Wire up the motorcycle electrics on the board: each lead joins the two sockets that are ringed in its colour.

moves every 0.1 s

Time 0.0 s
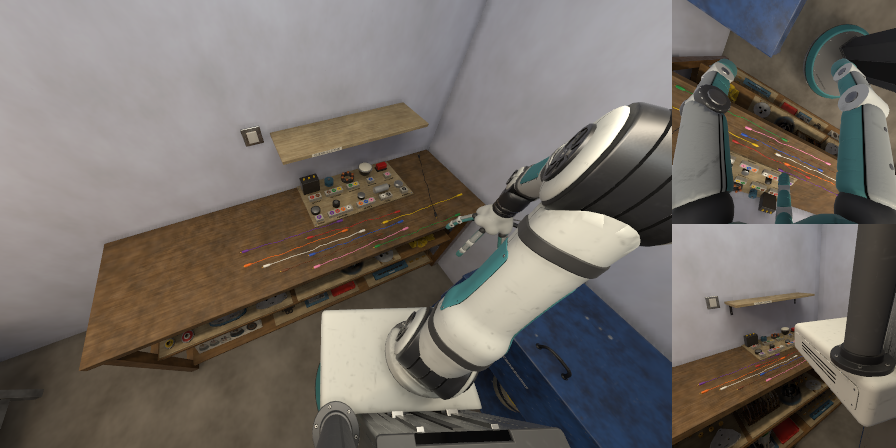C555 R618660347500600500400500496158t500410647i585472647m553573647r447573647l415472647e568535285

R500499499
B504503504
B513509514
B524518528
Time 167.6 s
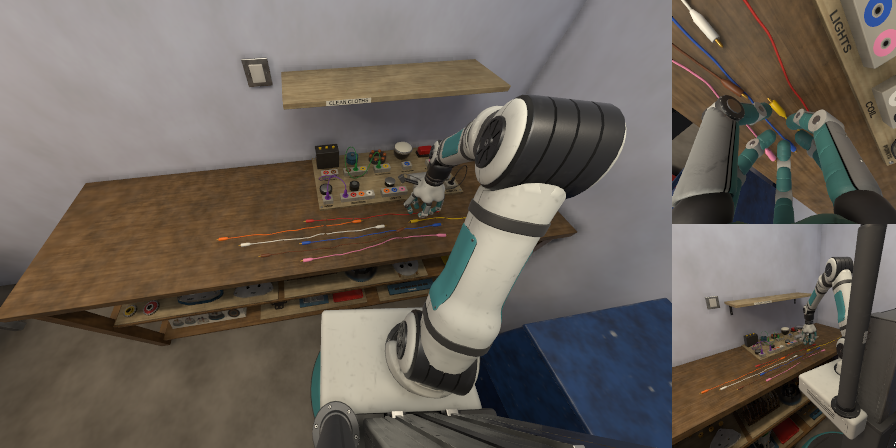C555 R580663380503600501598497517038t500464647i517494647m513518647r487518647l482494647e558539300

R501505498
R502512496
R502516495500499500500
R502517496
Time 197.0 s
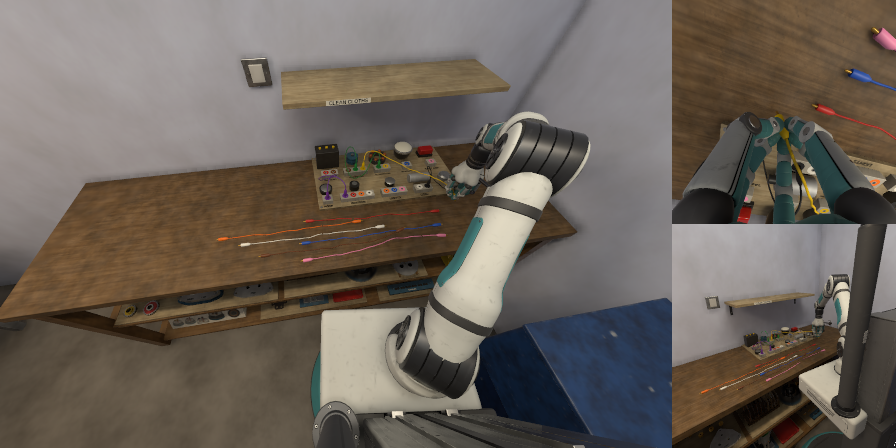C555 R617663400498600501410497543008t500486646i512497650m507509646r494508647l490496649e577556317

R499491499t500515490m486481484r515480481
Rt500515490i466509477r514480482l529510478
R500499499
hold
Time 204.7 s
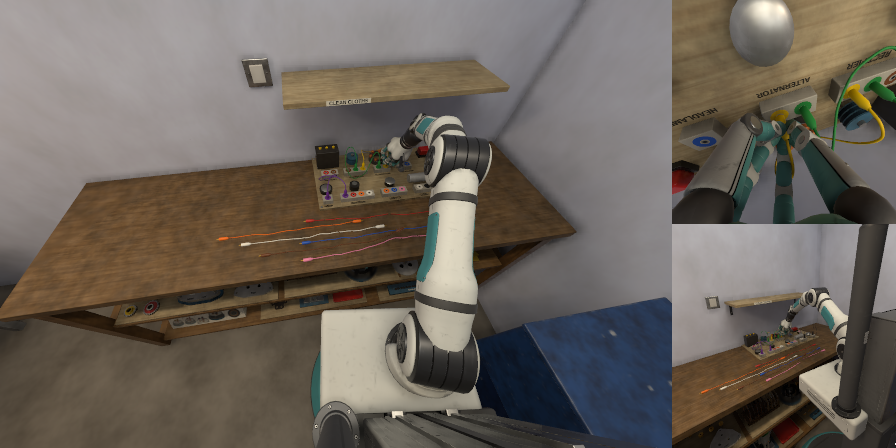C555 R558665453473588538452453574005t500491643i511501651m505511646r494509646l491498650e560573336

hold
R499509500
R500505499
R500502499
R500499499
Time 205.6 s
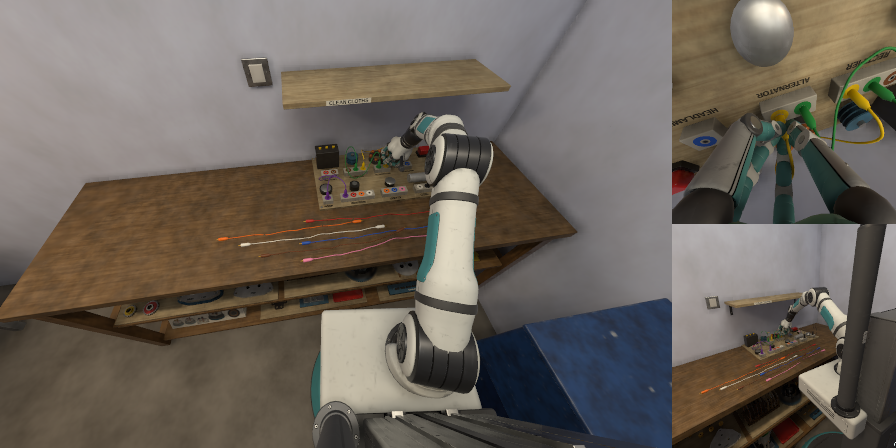C555 R558665452473589537452454575005t500491643i511501651m505510646r493508646l490497650e560572335

R498500499501500495500i448513450m478466462r525466460l548515452
R498502499501500496500
R499503500
R499505500
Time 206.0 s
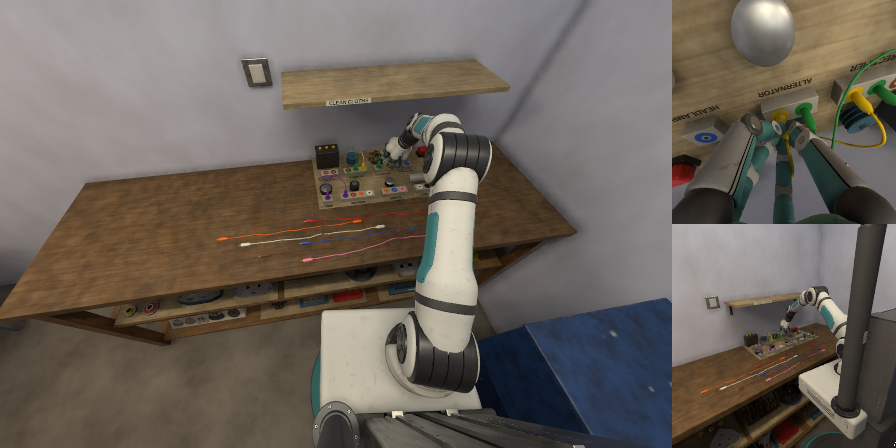C555 R558665452477590538449456574004t500491643i510501651m504510646r493508646l491497650e559571334

R499507500
R499509501
R498511501
R498513501
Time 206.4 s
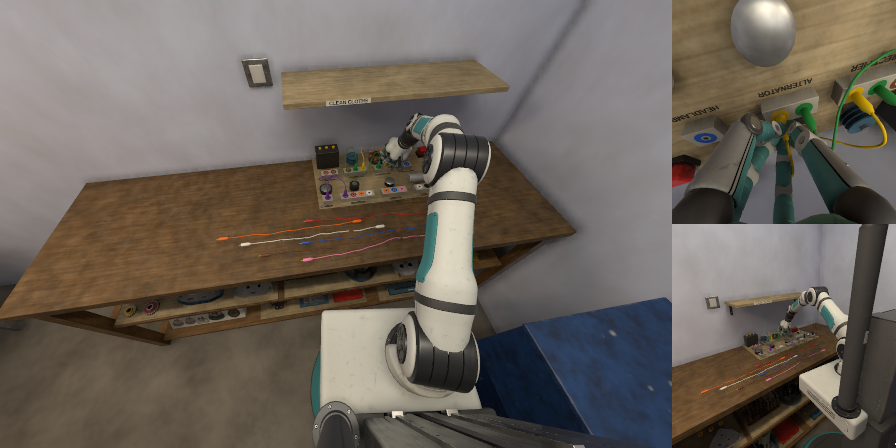C555 R558665453477589539449455574005t500491643i510502651m504511646r493508646l491497650e558571336

R498515501
hold
R498515502
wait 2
R498510501
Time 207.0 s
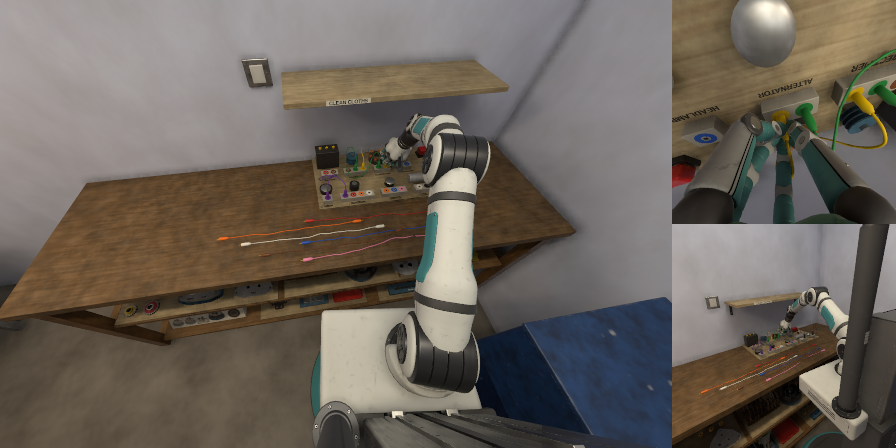C555 R558665453477589539450455574005t500491643i510502651m504511646r493508646l491498650e558572336

R499506500
R499502499
R499499499
R499499499
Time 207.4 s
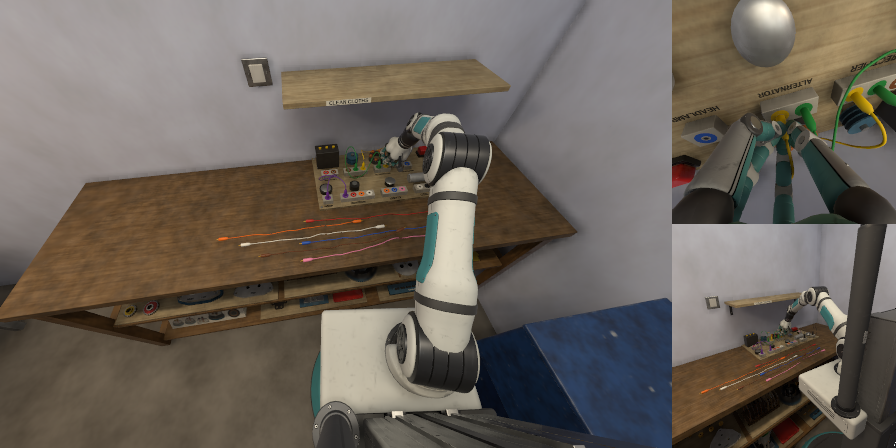C555 R558665452477590538449456574004t500491643i510502651m504510646r493508646l491497650e558571334

hold
hold
R500501499t500521484i452511456m480468467r523469465l544514458
R500502499t500510493i471505477m489481483r514482482l526508478
Rt500495501i498497492m502498497r501500496l501500493
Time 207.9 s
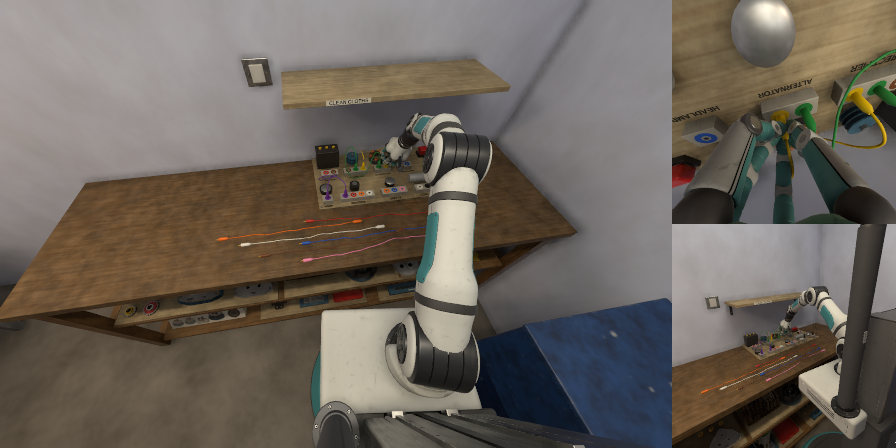C555 R558665452477590538449456574005t500491643i510501651m504511646r493508647l490497650e559571334

Rt500490504i508494496m507505501r496507500l491497497
Rt500489504i509493495m508506502r495509501l490497497
R500498499t500490504i509493497m508506503r495509502l491497499
R503493495t500497501i505496499r497504501l495498500
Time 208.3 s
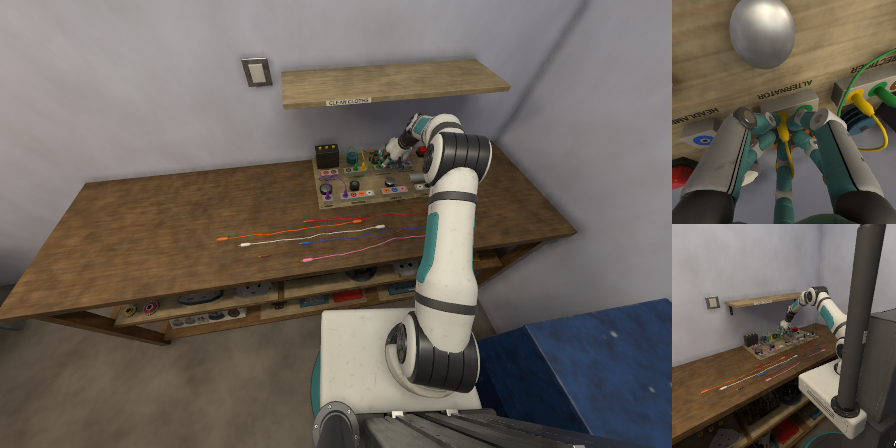C555 R558666452477590538450456574023t500480647i518495645m511515646r489516646l482494646e559571334

R506489490i501499502m503503501r500500501l499500501
R509487485501500501500t500502499r501499500l501500501
R512486482502500501500m499500500
R515483477502500501500i499501500m498498500
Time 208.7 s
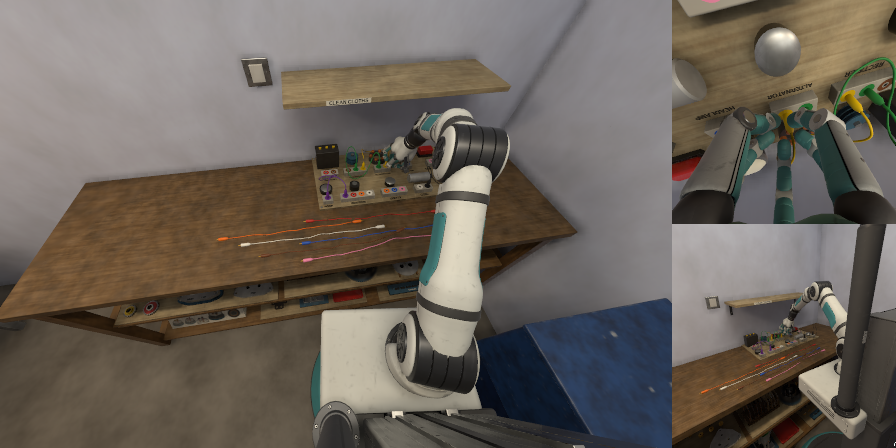C555 R562660445476589540450454573025t500480646i519493647m513517647r488516647l481494647e560564329

R519480471m498498499
R523475464
R527471458
R526468455
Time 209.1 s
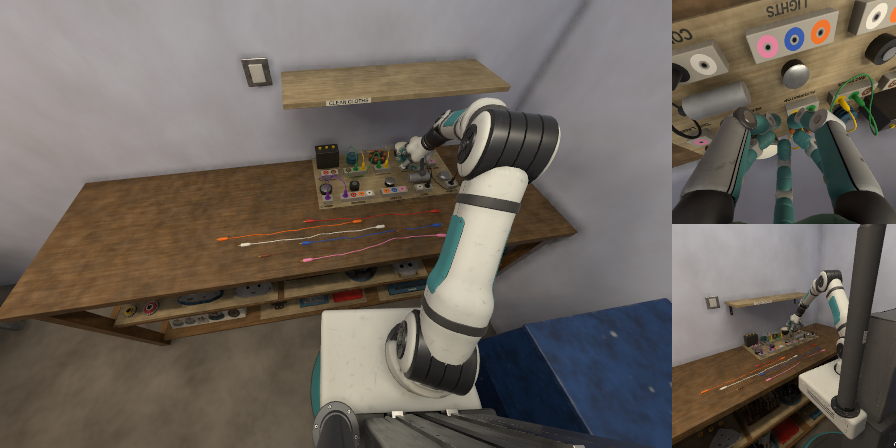C555 R572649429476588541450453573023t500480646i519494647m512515646r489516647l481494647e563551317

R520469453499500501500
R497477454495505504500
R472487458491510506500
R453496464488513507500
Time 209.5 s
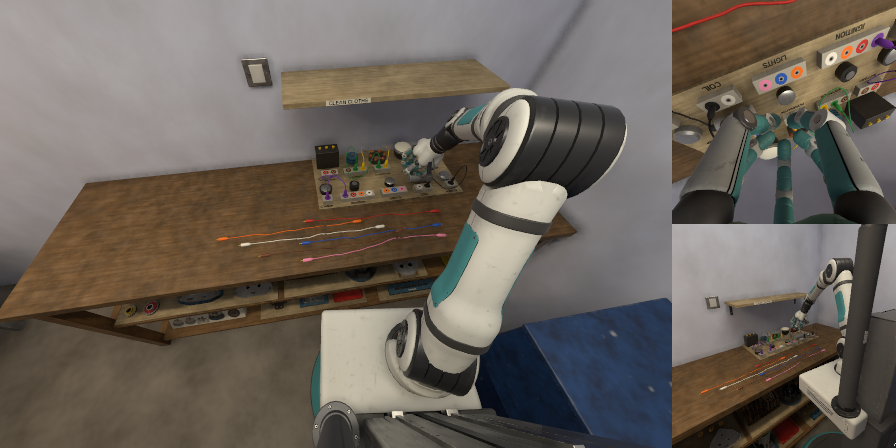C555 R568641411474590536461456581023t500480646i519494647m512515646r489516647l481494647e560540302

R447501469487515507500
R447503472486516507500
R449503473486517507500
R452502475487518506500
